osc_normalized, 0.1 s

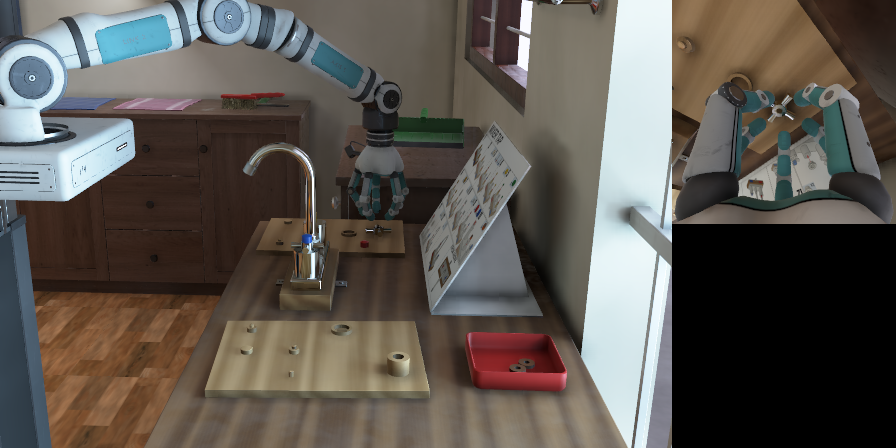R 632 427 862, 0 0 -100, 99 -17 0, 49, tips 0 -32 146, 31 -10 147, 19 26 146, -19 26 146, -31 -10 146. Base. Camera 678 -1242 1352, -8 95 -30, 100 8 0

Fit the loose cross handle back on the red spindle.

[0.000, -0.004, -0.036, 0.000, 0.000, 0.000, 0.39, 0.000, 0.000, 0.000, 0.000, 0.000, 0.000, 0.000, 0.000, 0.000, 0.000, 0.000, 0.000, 0.000, 0.000, 0.000, 0.000, 0.000, 0.000]
